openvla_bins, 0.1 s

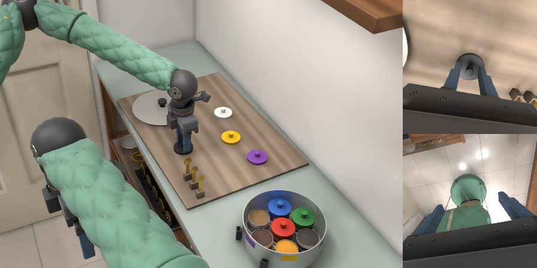R -229 177 906, -1 77 63, 45 57 -69, 110. L -54 28 1451, 0 77 64, 45 57 -69, 34. Base. Camera 975, 1 -77 -63

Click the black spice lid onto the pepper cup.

128 128 128 128 128 128 255 128 128 128 128 128 128 1 128 128 128
